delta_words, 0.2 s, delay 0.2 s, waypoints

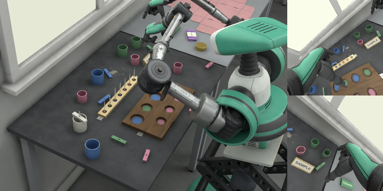R 119 1004 1774, 0 100 -1, -89 0 47, 72, tips 15 -12 123, 15 106 124, 6 44 74, -10 40 66, -21 39 60. L 107 920 1416, 0 100 0, 89 0 -46, 72, tips 15 12 123, 15 -106 124, 6 -44 74, -10 -40 66, -21 -39 60. Base. Camera 1191, 4 65 76, 100 -7 0

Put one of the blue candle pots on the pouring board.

R left 40 down 54 away 26 tipaway 0 close 21t500515501i500485501m500500500r500500500l500500500 L left 44 down 34 away 15 close 21t500485502i500515502m500500500r500500500l500500500 B500500500
